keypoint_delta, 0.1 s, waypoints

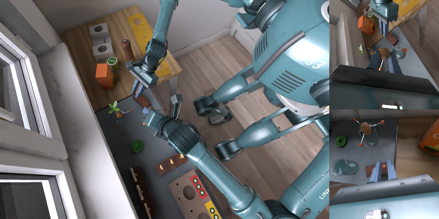R -137 665 354, -45 77 -44, -70 0 72, 17. L -62 565 223, -47 65 60, 74 66 -13, 27. Base. Camera 717, -2 92 38, 100 2 0

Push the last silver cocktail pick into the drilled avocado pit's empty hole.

R500502500500500500500500500 L500500500480482504520517497 B499500500
